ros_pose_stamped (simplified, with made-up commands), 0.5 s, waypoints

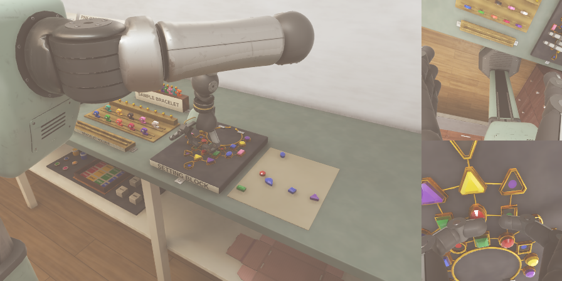R 474 -237 34, 3 10 -99, 24 97 10, 13, tips 0 -15 125, 23 101 131, 0 16 131, -23 102 129. L 540 143 495, 0 0 -100, 0 -100 0, 126, tips 0 76 145, 23 -74 147, 0 -74 147, -23 -74 147. Base. Camera -313 -558 589, 80 29 -53, 33 -94 -1
right_pose: {position: {x: 0.4743, y: -0.2373, z: 0.0340}, orientation: {x: 0.122, y: 0.991, z: 0.051, w: 0.010}}
right_gripper: {position: 0.0130}
right_thumb: {thumb_x: 0.0000, thumb_y: -0.0149, thumb_z: 0.1249}
right_index: {index_x: 0.0230, index_y: 0.1010, index_z: 0.1307}
right_middle: {middle_x: 0.0000, middle_y: 0.0158, middle_z: 0.1311}
right_ring: {ring_x: -0.0230, ring_y: 0.1023, ring_z: 0.1291}
left_pose: {position: {x: 0.5401, y: 0.1426, z: 0.4952}, orientation: {x: -1.000, y: 0.000, z: 0.001, w: 0.001}}
left_gripper: {position: 0.1261}
left_thumb: {thumb_x: 0.0000, thumb_y: 0.0757, thumb_z: 0.1449}
left_index: {index_x: 0.0230, index_y: -0.0741, index_z: 0.1465}
left_middle: {middle_x: 0.0000, middle_y: -0.0741, middle_z: 0.1465}
left_ring: {ring_x: -0.0230, ring_y: -0.0741, ring_z: 0.1465}
base: {forward: 0.0000, left: 0.0000, turn_left: 0.000}

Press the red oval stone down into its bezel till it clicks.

right_pose: {position: {x: 0.4731, y: -0.2382, z: 0.0235}, orientation: {x: 0.122, y: 0.991, z: 0.053, w: 0.008}}
right_gripper: {position: 0.0187}
right_thumb: {thumb_x: 0.0000, thumb_y: -0.0209, thumb_z: 0.1324}
right_index: {index_x: 0.0230, index_y: 0.1035, index_z: 0.1282}
right_middle: {middle_x: 0.0000, middle_y: 0.0160, middle_z: 0.1311}
right_ring: {ring_x: -0.0230, ring_y: 0.1026, ring_z: 0.1288}
left_pose: {position: {x: 0.5412, y: 0.1418, z: 0.4945}, orientation: {x: -1.000, y: 0.000, z: 0.001, w: 0.000}}
